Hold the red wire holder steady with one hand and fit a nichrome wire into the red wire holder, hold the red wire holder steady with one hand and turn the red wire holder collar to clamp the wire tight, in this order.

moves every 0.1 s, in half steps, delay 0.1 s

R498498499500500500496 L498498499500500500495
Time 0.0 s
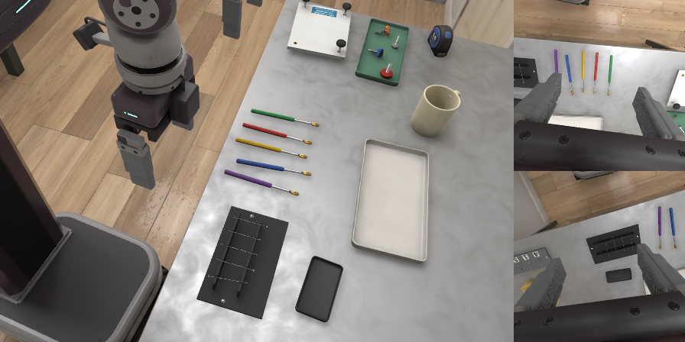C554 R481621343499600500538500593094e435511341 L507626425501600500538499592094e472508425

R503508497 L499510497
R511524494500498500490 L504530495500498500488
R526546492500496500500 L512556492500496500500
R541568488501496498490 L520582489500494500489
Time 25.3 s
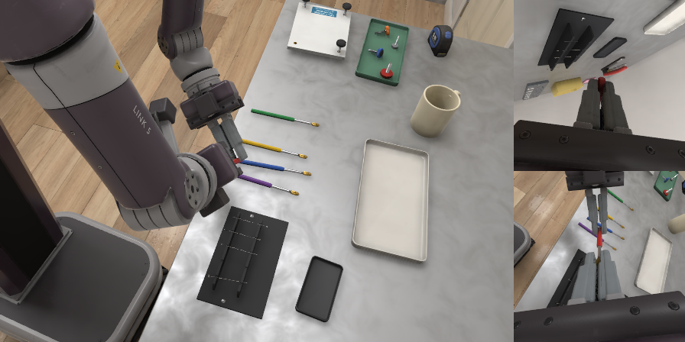C554 R499639352523571566581448528007e455535321 L508660372547552429585451520008e479562414

hold
R497498501499496497500
R497498501490474478500
R496498498484454458500
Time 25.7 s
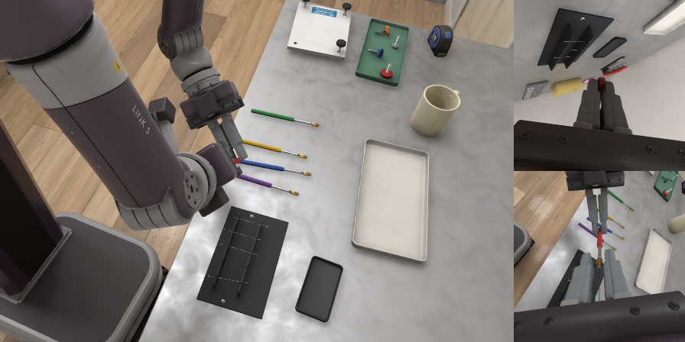C554 R498639352523571566578446531017e455535321 L508660372547552429585451520008e479562414

R493488490486460463500
R491478481491474476497
R488474477493480481500
R488470473493478481500
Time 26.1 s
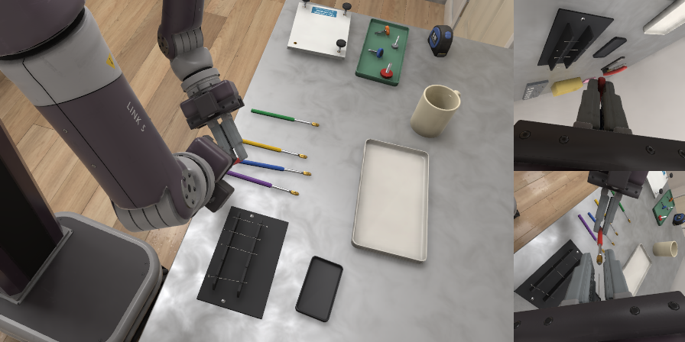C554 R498636349523571566552433554014e453532319 L508660372547552429585451520008e479562414

R486468472493478481500
R488468473493478481500
R490476478494482484500
R492482483496488489500
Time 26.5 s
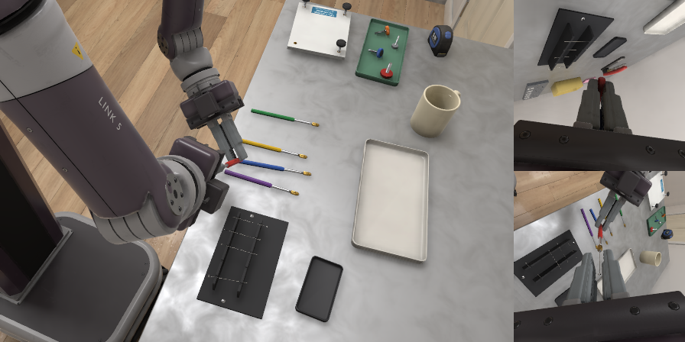C554 R496630343523571566532430564014e449528316 L508660372547552429585451520008e479562414

R494490493498494495500
hold
hold
R497498501500500500486
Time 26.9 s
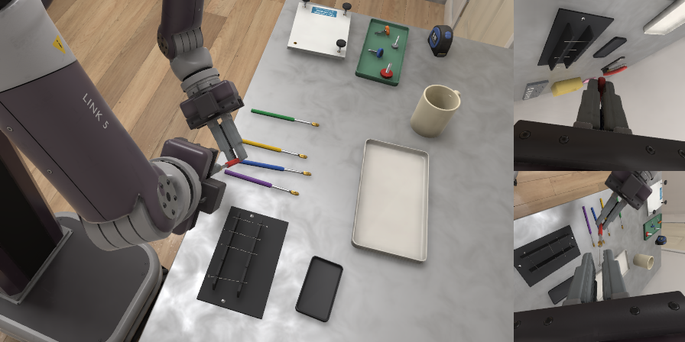C554 R495629342523571566527430566014e449527315 L508660372547552429585451520008e479562414

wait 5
R498498499
hold
R497496497
hold
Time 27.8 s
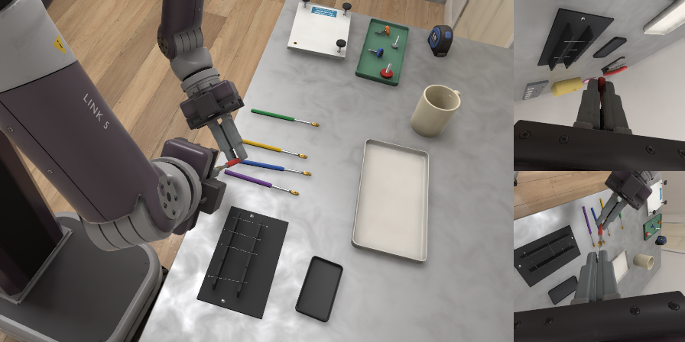C554 R495628341523571566527430566002e449527315 L508660372547552429585451520008e479562414

R497498501
hold
hold
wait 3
R498498499500500500522
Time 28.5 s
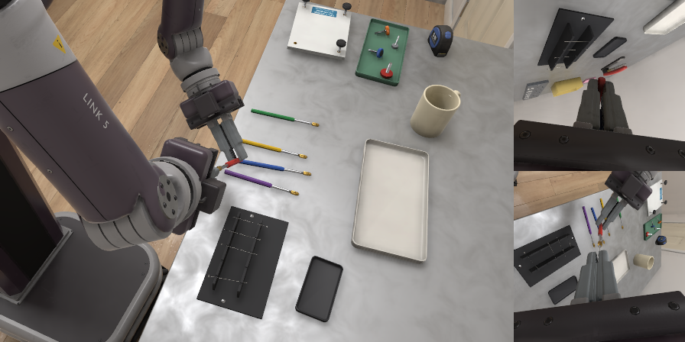C554 R495628341523571566527430566002e449527315 L508660372547552429585451520008e479562414

hold
hold
hold
R496494498500500500510
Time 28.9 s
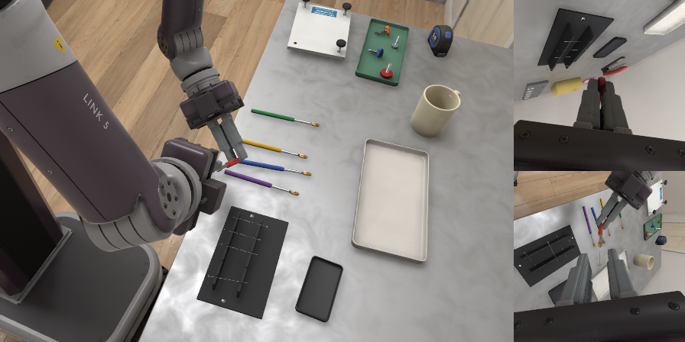C554 R495628341522571566527430566024e449527315 L508660372547552429585451520008e479562414

R491480485
R484466467500500500518 L499498506502498501500
R473458444 L503500523506490507500
R465458427500500500509 L506504540510480511500
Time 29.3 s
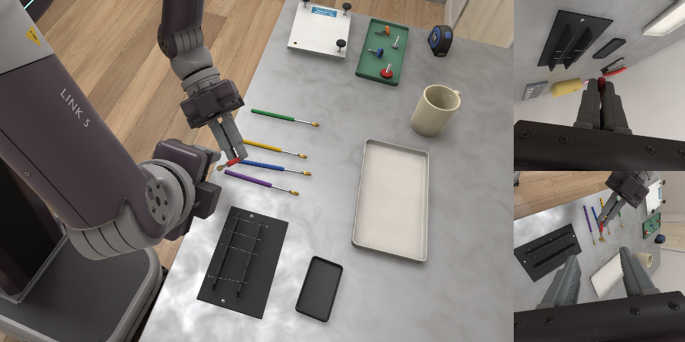C554 R492622334523571566527430566052e444522311 L508661374548554431585453522008e479561415

R458476418 L510506551511474514500
R455496416500500500506 L511508558515472516500
R456506423 L511508562516472518500
R463506437 L509508557513474515500
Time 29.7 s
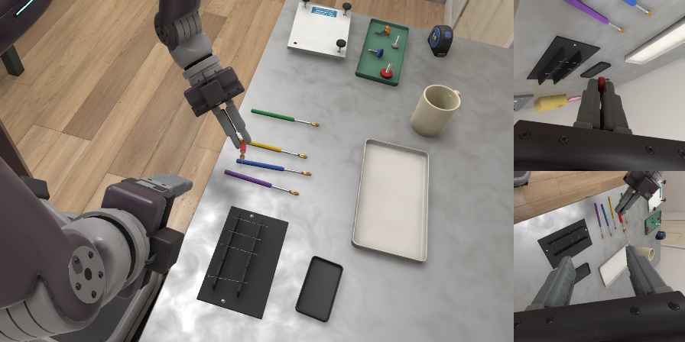C554 R484620317524571566527430566067e438521301 L511662386553566447585460534008e479555417

R478502466e491508481 L505504533507484508500e518488499
Le533494491
Re500502500 Le537500490
Re502504501 L499500502500500500500e539504491
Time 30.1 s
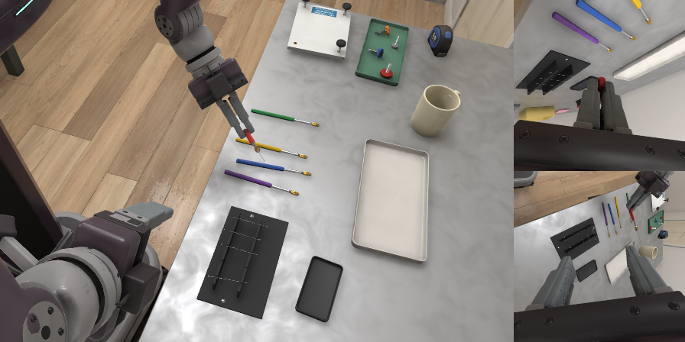C554 R481620312523571566527430566067e436522298 L511663390554570453584462539008e485554417

R497498501e498502499 Le534504493
R496498498500498500503e503502499 L498498504500498500500e528504495
R492500490e499502493 L502502525506488507500e519494502
R489500482500500500500e497504488 L506506549511478514500
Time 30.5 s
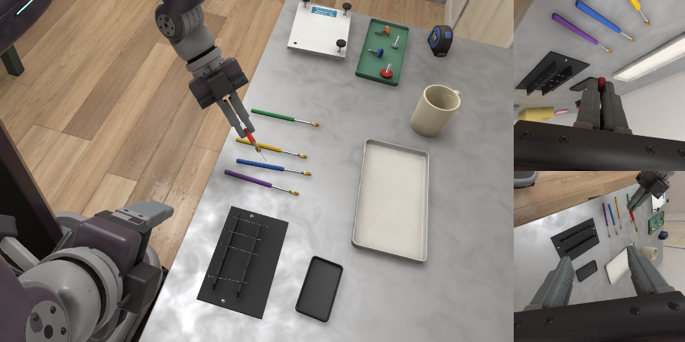C554 R481620311523571567526430566070e436522298 L512663392554572456583463541008e490554417

R489500486 L508508561515472516500
L509506563515470516500
L508506565514470517500
L510506566516470518500
